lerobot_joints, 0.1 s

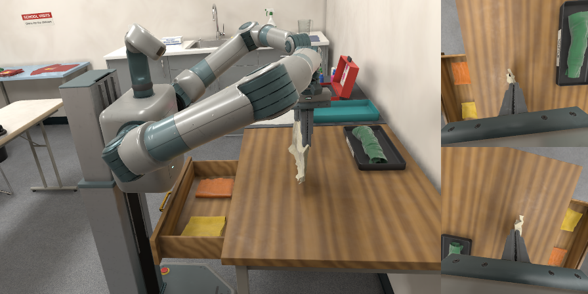R joints 117 16 -99 97 -64 86 -17, 553 -2 1011, 0 1 -100, -100 -8 0, 2. L joints 123 43 -107 110 115 -88 -22, 538 221 1011, 0 0 -100, 100 9 0, 2. Torso joints 575. Base. Camera 471 -1057 1497, -16 89 -42, 99 14 -9
{"right_j1.pos": 117.3, "right_j2.pos": 16.1, "right_j3.pos": -99.0, "right_j4.pos": 96.5, "right_j5.pos": -64.2, "right_j6.pos": 85.8, "right_j7.pos": -16.9, "right_grip.pos": 1, "left_j1.pos": 123.4, "left_j2.pos": 42.8, "left_j3.pos": -106.8, "left_j4.pos": 110.0, "left_j5.pos": 114.6, "left_j6.pos": -88.2, "left_j7.pos": -21.6, "left_grip.pos": 2, "t1.pos": 575.3, "forward.pos": 0.0, "left.pos": 0.0, "turn_left.pos": 0.0}

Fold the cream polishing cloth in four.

{"right_j1.pos": 118.6, "right_j2.pos": 19.1, "right_j3.pos": -99.8, "right_j4.pos": 99.5, "right_j5.pos": -62.6, "right_j6.pos": 86.1, "right_j7.pos": -16.4, "right_grip.pos": 1, "left_j1.pos": 123.8, "left_j2.pos": 39.8, "left_j3.pos": -106.6, "left_j4.pos": 110.0, "left_j5.pos": 116.7, "left_j6.pos": -87.7, "left_j7.pos": -20.1, "left_grip.pos": 1, "t1.pos": 574.9, "forward.pos": 0.0, "left.pos": 0.0, "turn_left.pos": 0.0}
